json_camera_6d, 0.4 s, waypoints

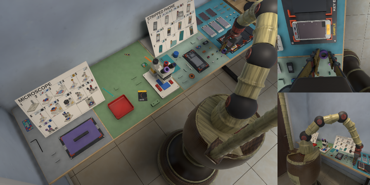R 635 -313 1608, -3 46 89, 58 73 -36, 31. Base. Camera 2092, 3 -46 -89
{"arm": {"position": [0.635, -0.313, 1.608], "rotation": [0.811, -0.506, 0.292, 0.584, 0.729, -0.358], "gripper": 0.031}, "base": [0.000, 0.000, 0.000]}

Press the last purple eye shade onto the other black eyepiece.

{"arm": {"position": [0.608, -0.323, 1.544], "rotation": [0.698, -0.626, 0.349, 0.716, 0.634, -0.294], "gripper": 0.000}, "base": [0.000, 0.000, 0.000]}
